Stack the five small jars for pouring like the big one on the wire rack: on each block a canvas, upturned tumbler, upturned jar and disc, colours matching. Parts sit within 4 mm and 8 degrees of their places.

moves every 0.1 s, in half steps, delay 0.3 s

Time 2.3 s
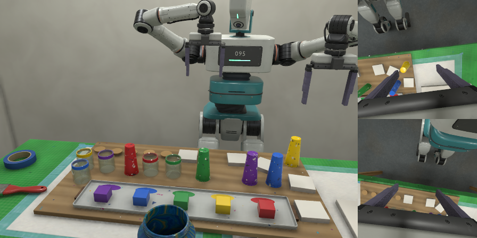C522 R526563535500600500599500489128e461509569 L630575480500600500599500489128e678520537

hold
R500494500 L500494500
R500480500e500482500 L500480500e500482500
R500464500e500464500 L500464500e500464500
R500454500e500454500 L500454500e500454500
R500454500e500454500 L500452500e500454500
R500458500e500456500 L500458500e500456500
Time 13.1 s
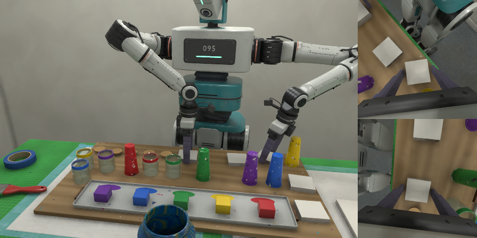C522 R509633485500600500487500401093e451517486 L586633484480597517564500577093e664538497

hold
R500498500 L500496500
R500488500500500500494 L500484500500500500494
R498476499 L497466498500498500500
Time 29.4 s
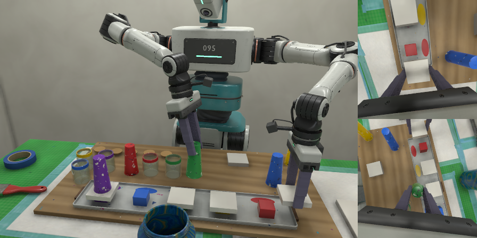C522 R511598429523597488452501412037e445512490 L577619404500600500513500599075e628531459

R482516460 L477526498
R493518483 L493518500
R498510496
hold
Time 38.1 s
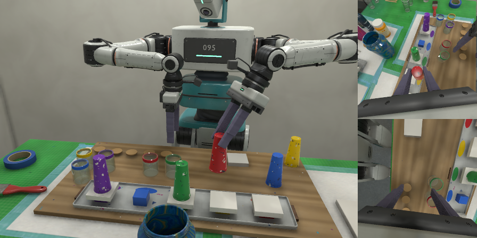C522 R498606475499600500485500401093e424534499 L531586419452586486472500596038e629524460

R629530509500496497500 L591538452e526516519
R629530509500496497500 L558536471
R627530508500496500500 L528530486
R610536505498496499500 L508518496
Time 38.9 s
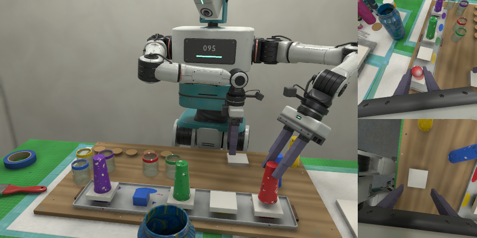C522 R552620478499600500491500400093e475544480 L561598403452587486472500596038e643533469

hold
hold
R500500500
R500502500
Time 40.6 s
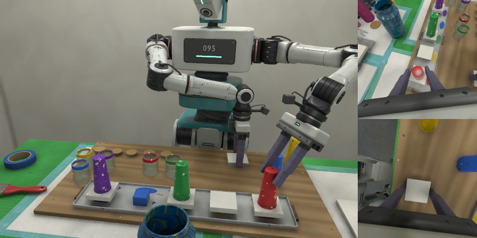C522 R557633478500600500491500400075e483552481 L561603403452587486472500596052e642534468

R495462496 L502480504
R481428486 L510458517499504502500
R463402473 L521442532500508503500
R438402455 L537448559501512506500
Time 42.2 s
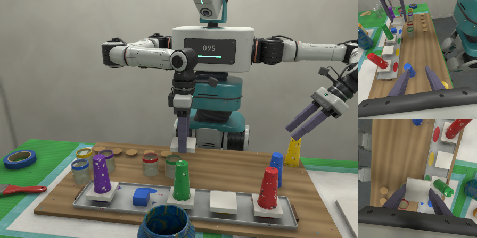C522 R501597437501600501489501401075e445532486 L594593455435575507510499600055e670536516

R415568436497502500500 L530530547502512504500e498512533
R441588455 L518526526e499502512
R467596474 L507518510502504501500e500498500
R489574487499500502500 L502510504
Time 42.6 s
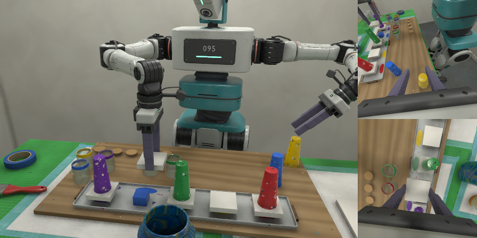C522 R478604421501600501487501401075e442534487 L604598472431571514521500598055e671537533

R499544494
R501520498
hold
hold
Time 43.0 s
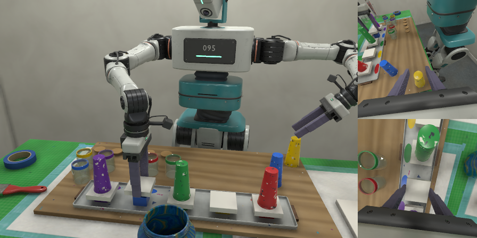C522 R472621416500600501487501401075e445543486 L606601474431570517524500597055e671537534

hold
R502506501 L498514499
R502514501 L498528499
R502520501 L500538500
R502520501 L503542500
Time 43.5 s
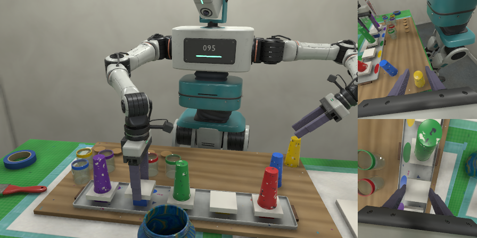C522 R472622416500600500487500401075e446544486 L606601474431571517524500597055e671537534

R500516500 L500536500
R500512500500500500515 L500526500498500499479
R500508500 L500514500
hold
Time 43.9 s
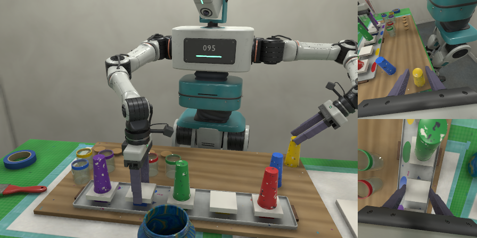C522 R472626416500600500487500401075e446546486 L606608474431570517524500597055e671537532

hold
hold
hold
hold
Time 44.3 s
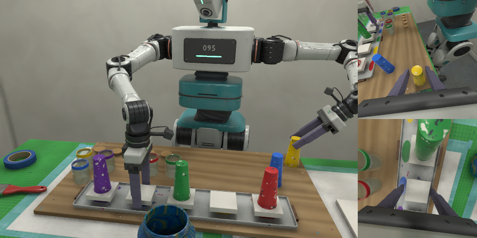C522 R472628416500600500486500401090e447547486 L606612474431571517524500597055e671537530

hold
hold
hold
R500498500 L500498500500500500495
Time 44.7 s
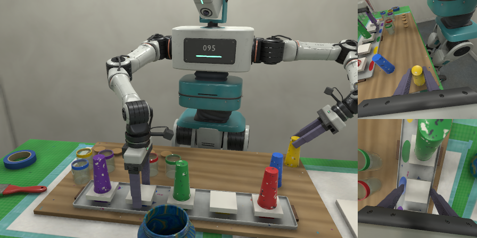C522 R472628416500600500487500401090e447547486 L606612474431571517524500597037e671537531

R500490500 L500486500
R500478500 L497470498
R500454503500502500500 L490438490502498501500
R500434510 L480410480502496501500e501504508
R502436531500502500500 L459400465500494500500e500510480
R503450554500504500485 L437406447500494500500
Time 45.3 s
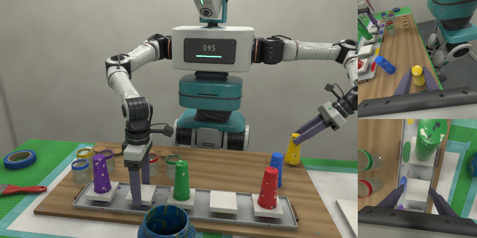C522 R472624416500600500486500401090e446546486 L605607474431571516523500597037e671537531

R503468571500506500500 L420424430502492501500
R506482581500506500500 L407444420500492503500
R507488586503506500500 L402462414499490502500
R506492591503506500500 L400476413499488502500
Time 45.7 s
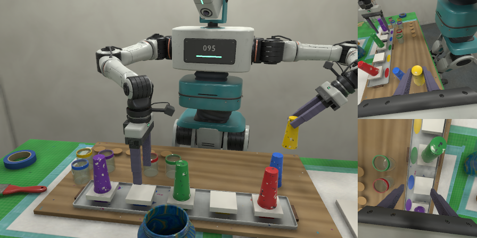C522 R472612425500600499484499401090e438540490 L595587465431571514519500598037e671538527

R505496588503506500500 L400490413499488502500
R506500584503506500500 L400498410497490500500
R506512566 L401504408497490500500e442486399
R503522547503502500500 L400508410499488502500e433488402
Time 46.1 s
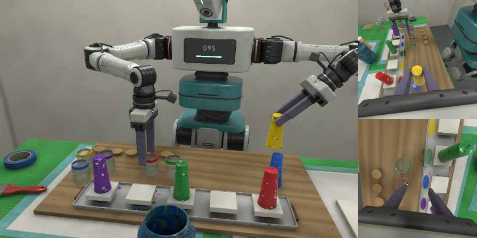C522 R474609443500600499480499402075e425538499 L574579446430571510513499599037e667535503

R501522526 L401516408497488500500e425492409
R500514510501502498500 L404526411497490500500e421496418
R500508503 L411540418497490500500e418508426
L422552427497490500500e423520439
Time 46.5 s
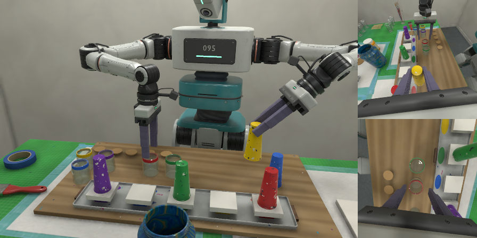C522 R475612456500600499477499403075e418538505 L551580427429571505506499600037e654532480

L445564446497492500500e443522459
L469568468498494499500e465526480
L487550483
L497528493
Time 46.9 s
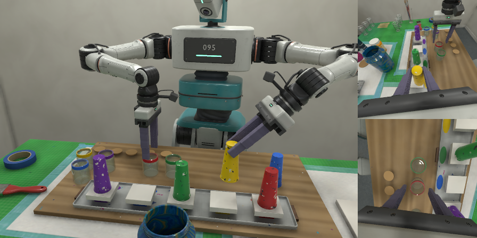C522 R475613457500600500476500403075e418539506 L533588411429571501500499600037e636534464

L502514497
hold
hold
hold
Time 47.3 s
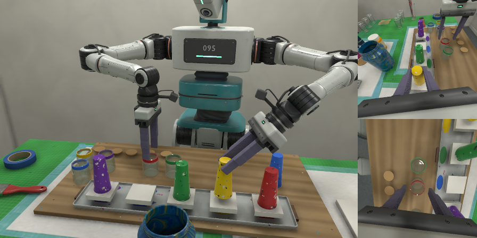C522 R475613457500600500476500403075e418539506 L530597408429571499498500600037e631538460

R500518500 L502504501
R500538500 L501510498
R500552500 L501518498
R500556500 L500518500
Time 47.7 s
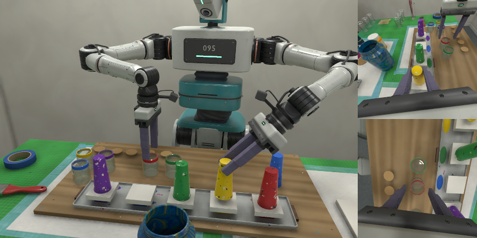C522 R475613457500600500476500403075e418539506 L530598408429571499498500600037e631538460

R500548500 L500514500
R500536500500500500477 L500510500500500500515
R500518500
R500506500
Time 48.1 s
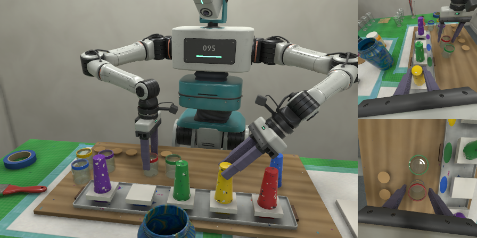C522 R475625457500600500476500403075e419544505 L530601408429571499498500600037e630540460

R500500500
hold
hold
R500496500
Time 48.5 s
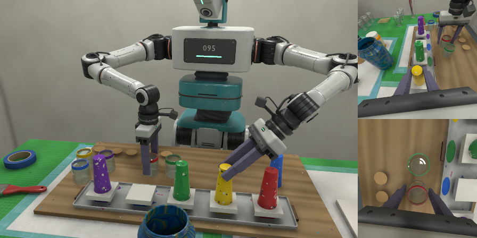C522 R475628457500600500476500403070e419547505 L530602408429571499498500600043e630540460

R500484500 L500492500
R501466498498500499494 L499478502502498501500
R503436500496498495500 L500460507509496509500
R506410499493496485500 L498448513518494516500
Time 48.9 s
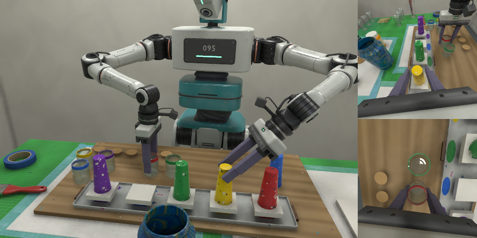C522 R475628457500600500476500403056e419547505 L530602408430571499498500600052e630541460

R514406491485490469500 L496444522528492523500
R525418486476486455500 L495448531534490527523
R533430482473484448500 L496456536539488531500
R538434478473484446500 L493462540540488534500
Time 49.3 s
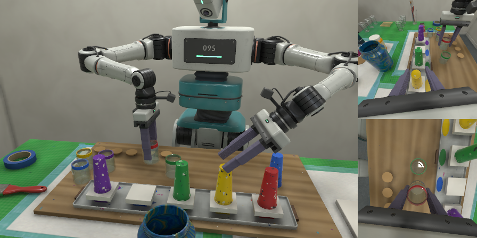C522 R476612456508600495479497402056e416542508 L530593410424565503495490599052e632540461

R543440474473484446500e472514559 L496468539538488533500
R546442474470486446500e482522549 L498470540539488531500e530524527
R546444474470486446500e490534537 L497474542541488532500e529524528
R548448475472484447500 L497478542538488533500
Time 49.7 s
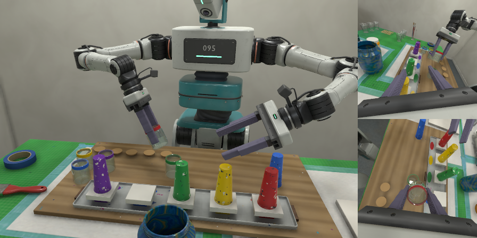C522 R483597452547586480487484402056e406543523 L529584418411543511492461592075e638544465

R552450473472484447500 L497480542538488533500
R555452475472484447500 L497480542538488533500
R558456478470486449500 L491484540536488529500
R558462481472488450500 L484486535533490526500
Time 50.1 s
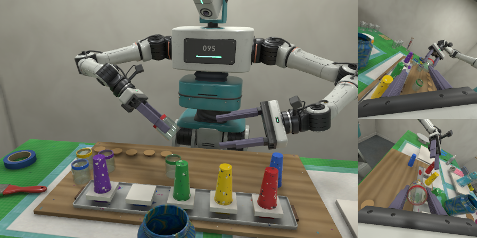C522 R494585446578555471488468406056e404549531 L528578427402518511497434575075e644550472

R555472483476488458500 L480488525526492522500
R548480488482490467500 L477492515520494517500
R535488493488494479500 L481496509513496512500
R520494497492498487500 L489498505
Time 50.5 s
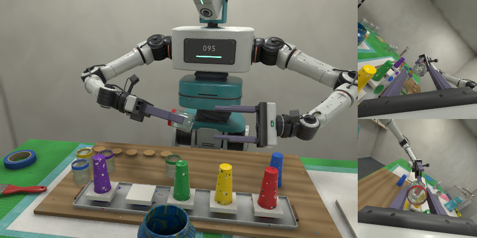C522 R506577442595516473483454413056e410565529 L526575435400495504507417556075e648558478

R508498499 L496498502500500503500
hold
R502500501
L500500500
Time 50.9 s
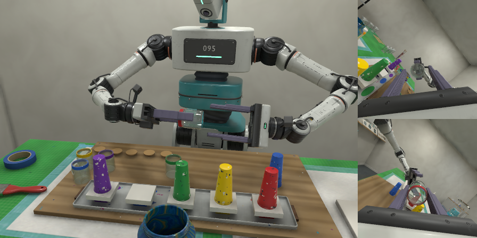C522 R512574440597500476479450416056e417575525 L522574437401487501511414549075e647562480

hold
hold
L485500504
L468500507
L456500510
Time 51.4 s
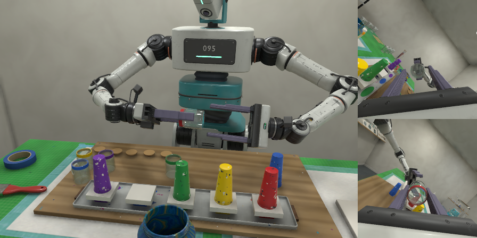C522 R513574440597500476479450416056e417576525 L522574437401487501512414549075e647563480

L453500510
L460500511
L473500507500500500477
L485500504
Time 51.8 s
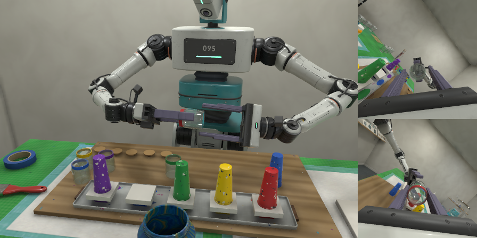C522 R513574440597500476479450416056e417576525 L515574438401487501512414549075e644565478

hold
hold
hold
hold
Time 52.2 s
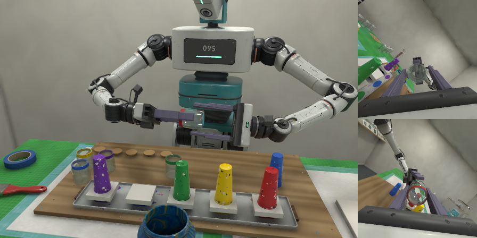C522 R513574440597500476479450416056e417576525 L510574439401487501512414549067e640567475

R500500500500498500518 L500500500500500500492
hold
hold
hold
hold
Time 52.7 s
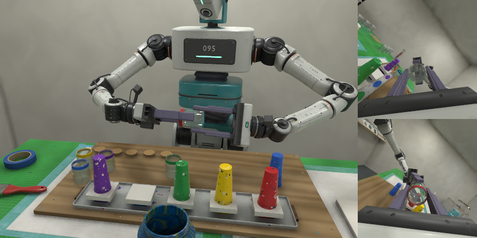C522 R512574440597500476480450416056e418576525 L510574439401487501512414549057e640567476

L500498500
R497500500 L503498500
R490500503 L512498497
R478500506 L527500493501500498500
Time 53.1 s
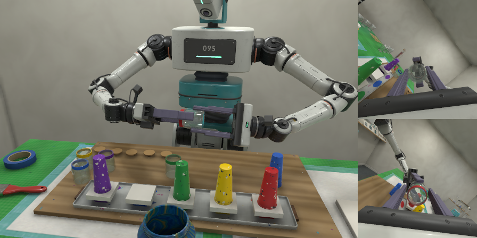C522 R513574440597500477480450416074e418576525 L510574439401487501512414549057e640567475

R455504512502500501500 L553502484497500490500
R435508517504500508500 L572504476492504480500e542438510
R442524519511502525500 L570508472487506466500e534418500
R459540520518504540500 L561512467483508455500
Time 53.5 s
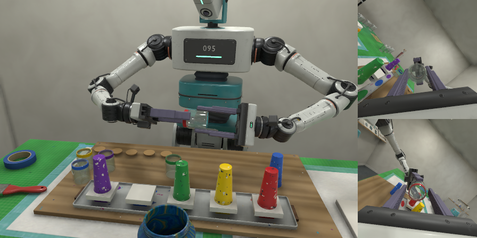C522 R509574441597500477480450416074e417575526 L514574438401488501511413549057e642566476

R476552520522504548500 L554512463479508450500
R487556518524504549500 L551512460479508448500
R493554517524506549500 L549512459480506446500
R495552516524506549500 L550512458478506445500
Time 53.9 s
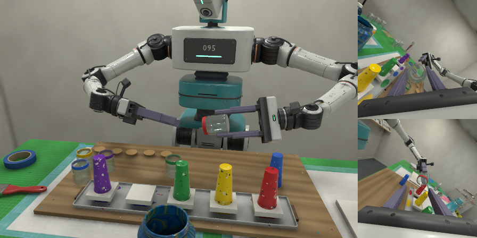C522 R498581445594523476488455411074e409567532 L529576432401516505490419558057e649550477

R501552516524504549500 L552510456478508442500
R502552514524504549500e514458446 L553510454478508442500
R499550514524504549500e523460438 L554508450478508442500
R499548514524506549500e532464432 L554506450478508442500e456440473
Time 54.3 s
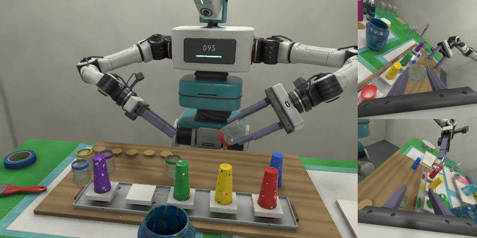C522 R497593449578560480499470405074e406555529 L540579423416555505464439571057e649536474

R501548513520506547500 L555506448478508445500e453440476
R499544512518504543500 L552508449479508448500e454450479
R496538509517504535500 L544516456483506455500
R495530506513504527500 L533524467487504466500
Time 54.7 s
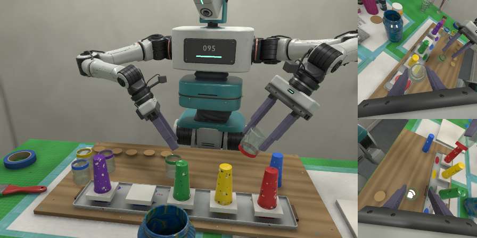C522 R497604452550586491503487401074e411547516 L552580412448585497449471581057e641524468

R498520503508502516500 L520522482491504479500
R500512503504500508500 L507514493494502488500
hold
hold
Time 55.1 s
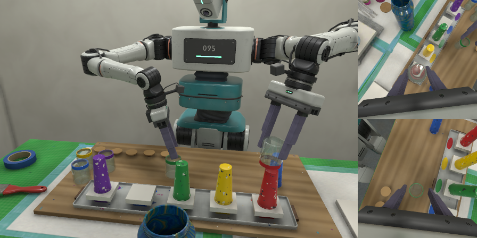C522 R496611454528596500502499400074e420543504 L561584403475596488447497585057e632516464

hold
R500512500 L499516502
R499526502 L500534503
R499538502 L502548501
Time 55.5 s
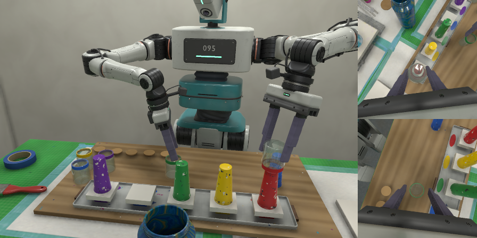C522 R496612454526597501502500400074e421543502 L561585403478597486448500585057e631515463

R500544500 L500552500
R500544500 L499556502
R500542500 L500554500
R500532500 L500542500
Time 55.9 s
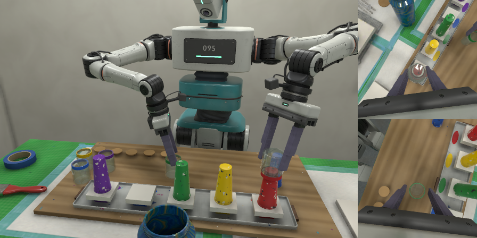C522 R496618454526596501502500400074e422545502 L561593403478597487448500585057e631518463

R500522500499500502478 L500528500500500500515
R500510500 L500512500
R502504501500500500500
hold
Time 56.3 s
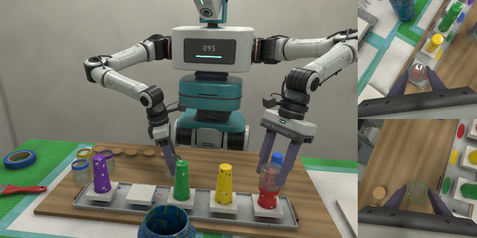C522 R496627454526597501502500400074e422550503 L561604403478597487448500585057e631523462

L499502502
hold
R500496500 L500496500
R500488500500500500494 L501482498
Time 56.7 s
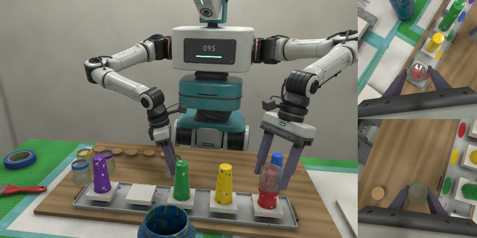C522 R496628454526597501502500400056e423550502 L561605403478597487448500585072e630523461

R501474498500500497500 L500462500
R504450495495498486500 L499430502500500503500
R509428491490496473500 L496402502503498510503e513464517
R514416488485494459500 L483398513512496528500
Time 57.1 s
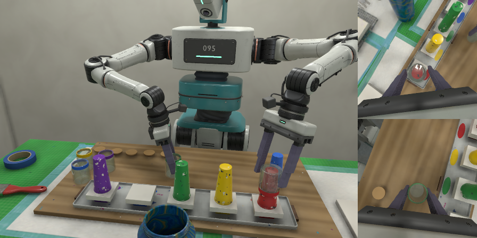C522 R496626454526597501502500400056e423550502 L561602403478597487448500585072e631523461

R518414486480492449500 L470412525519494546500
R520416482479492443500 L460430535522492555500
R518418481479492443500 L451442544524492559500
R516418482478492445500 L446452550524494559500
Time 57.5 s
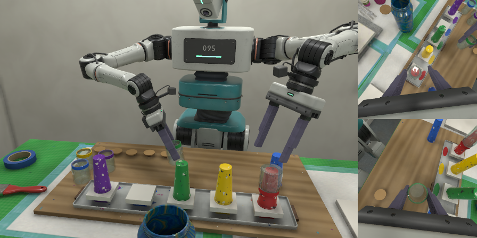C522 R498610452548588494505490401056e416548509 L558582405464593491447488584072e634518465

R515418483478494445500 L446458550522492558500
R515418483479494443500 L448464551522492558500
R515418483479492443500e508546516 L448468551524492559500
R512416484478492445500 L448470551524492559500
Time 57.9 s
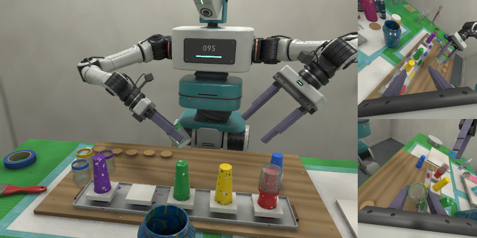C522 R502592448580558485503472404056e410554521 L548570415428570502456452576075e643525470

R512414484478492445500 L449472550522492558500e523550526
R516416485479492448500 L449474550521492557500e515550521
R521422485481494452500 L449476547520494554500
R525440486487496461500 L451480536517494545500
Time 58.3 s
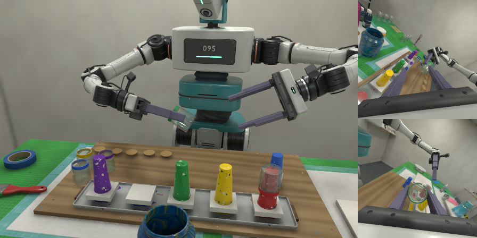C522 R505574445597518484493458409056e411564525 L537563426405532506478425563075e651536476

R525460489489496470500 L456484527514494535500
R520476492493498483500 L468490517510496524500
R515490496497500490500 L481496506505498514500
R508498499498500496500
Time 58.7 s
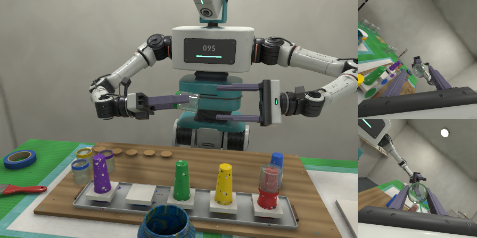C522 R509559441598484488482451415056e419575521 L526558435400496502505414551075e652547479

hold
hold
L499500502
L496500502
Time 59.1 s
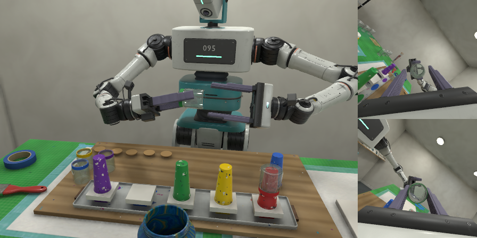C522 R512557441597477490479450416056e424579519 L522558436401487501512413548075e650553478

L484500505
L470502508
L459502510
L453502510
L459500510
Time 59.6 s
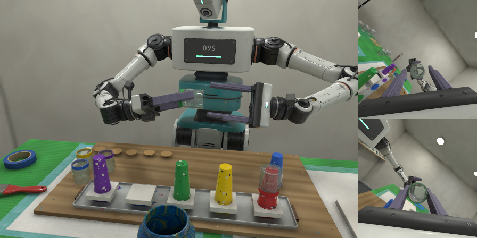C522 R512557441597477490479450416056e424579519 L521558437401487501511413549075e649554478

L471500509500500500477
L486500505
hold
hold
